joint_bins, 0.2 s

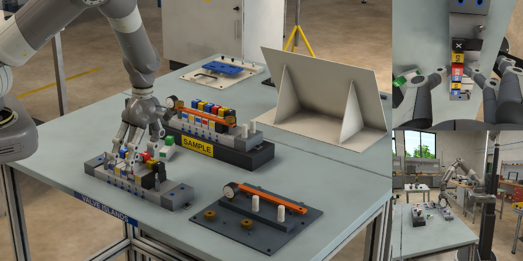R joints 46 46 55 126 -74 51 -164, 473 11 101, -3 -1 -100, -92 -39 4, 22, tips 0 -24 175, 30 95 176, 0 21 178, -30 96 176. Torso joints 880. Base. Camera -142 -1549 938, 41 81 -42, 89 -46 -2

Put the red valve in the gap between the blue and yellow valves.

126 130 125 128 126 126 131 12 128 128 128 128 128 128 128 128 128 128 128 128 128 128 128 128
